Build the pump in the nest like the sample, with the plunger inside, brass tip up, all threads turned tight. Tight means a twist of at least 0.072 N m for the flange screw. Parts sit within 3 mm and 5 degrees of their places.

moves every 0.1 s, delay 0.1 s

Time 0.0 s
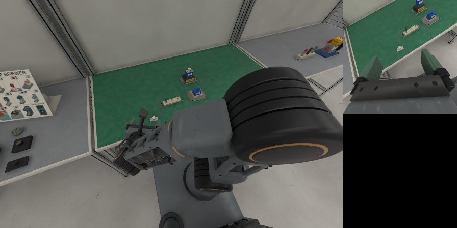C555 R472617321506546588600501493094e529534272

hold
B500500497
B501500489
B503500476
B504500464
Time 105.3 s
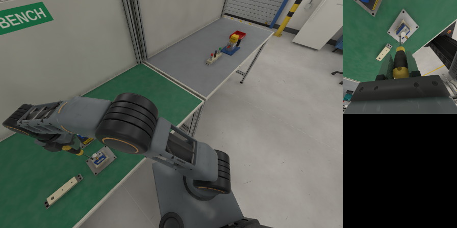C555 R398626298500600500600500505031e478556283

R503502499500555499500
R503502498499555500500
R503502498500555500500
R502502497500555500500
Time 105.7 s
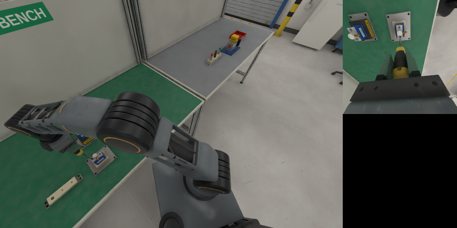C555 R399626298500600500572500430031e479555282

R501502497500555500500
R501502497500555500500
R500502496500555500500
R499502496500555500500
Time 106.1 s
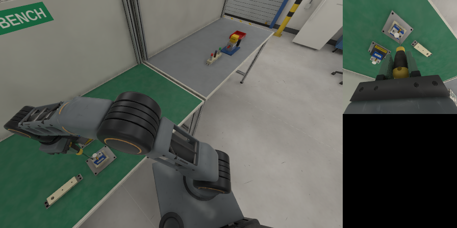C555 R400626296500600500498500400031e480554282

R499502497500555500500
R498502497500556500500
R497502498500555500500
R497502498500555500500
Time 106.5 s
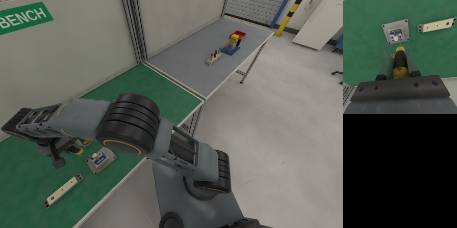C555 R399627295500600500419501442031e479554281

R497502499500555500500
R497502500500555500500
R497502501500555500500
R497502501500556500500
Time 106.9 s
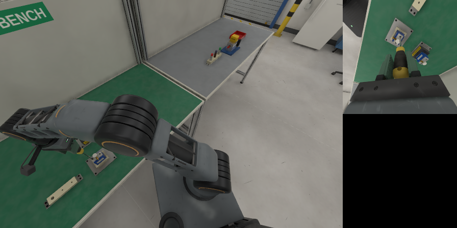C555 R398627294500600500400500509031e478555281

R497502502500556500500
R497502503500555500500
R498502503500555500500
R499502503500556500500
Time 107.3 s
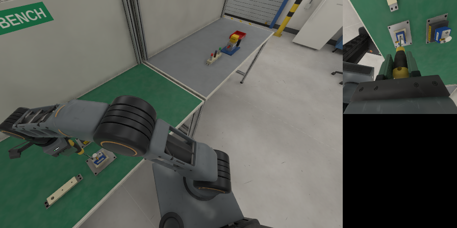C555 R396627295500600500439500579031e477556282

R499502503500552500500
R499502502500533500500
R500502501
R500502500500502500500
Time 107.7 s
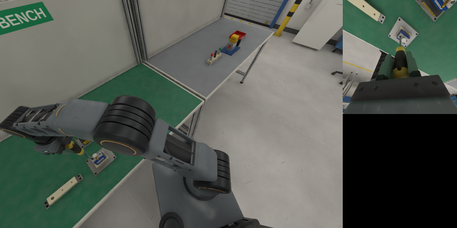C555 R396627296500600500494500600031e477557282

hold
R500501500
R500498500500498500500
R500495500500492500500
R501494498500473500500
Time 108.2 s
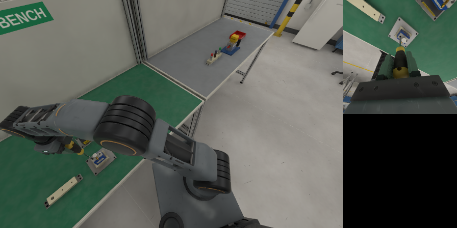C555 R396626296500600500490500599031e477557282

R502497497500454500500
R502499497500445500500
R502500497499444500500
R503500498499444500500
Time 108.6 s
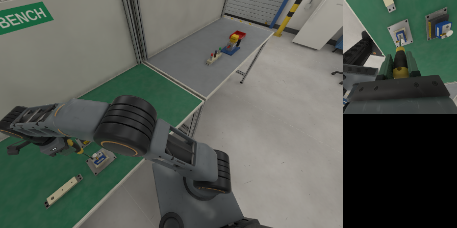C555 R397625295500600500431500573031e478556281

R503500499500443500500
R504500499500443500500
R504500500499443500500
R504499501499443500500
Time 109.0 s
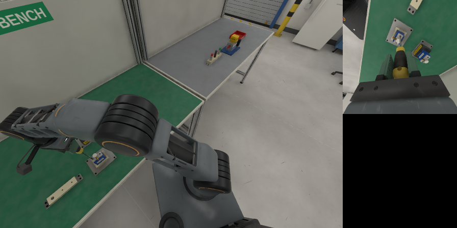C555 R398625294500600500400500496031e479555281

R504499502500443500500
R503500502500443500500
R503500502500443500500
R502500503500443500500
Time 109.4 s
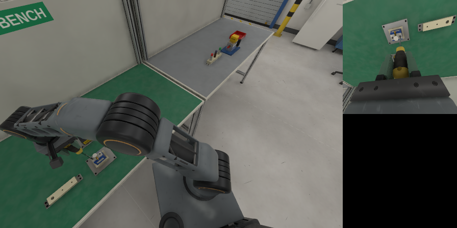C555 R399625295500600500438500422031e480554281

R501499504500443501500
R500500504499443500500
R500500504499443500500
R499500503500443500500
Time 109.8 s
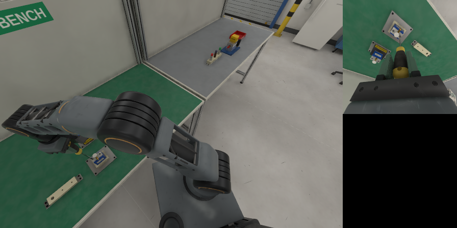C555 R400625297500600500519500402031e480554282

R499499503500443501500
R498500503500443500500
R497500503500442500500
R496500501500442500500
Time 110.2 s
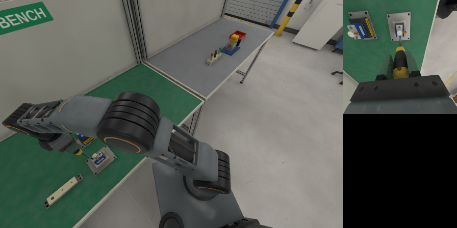C555 R399625298500600500592500460031e479555282

R497499500500447501500
R499501500500466501500
R500503500
R500504500
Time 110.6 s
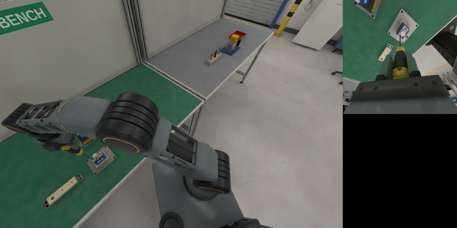C555 R398626298500600500599500510031e479555283

R500503500500504500500
R502501500499524500500
R503501500499545500500
R503501499500555499500
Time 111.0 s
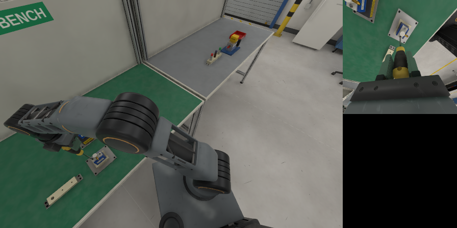C555 R398627298499600500599501486031e479555283

R503501498500558499500
R503501497500557500500
R503501497500557500500
R501501496500557500500
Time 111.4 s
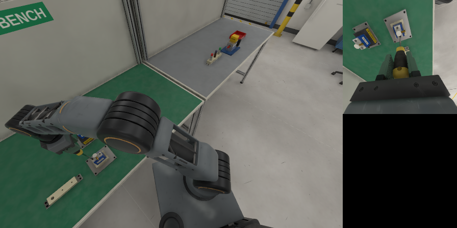C555 R399627297500600500554501416031e480554282

R500501496500558500500
R500501496499558500500
R499501497499558500500
R498501497500557500500
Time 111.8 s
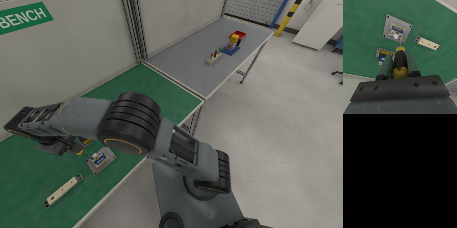C555 R400627296500600500470500404031e480554282

R498501497500558500500
R497501497500558500500
R496501498500557500500
R496501499500558500500
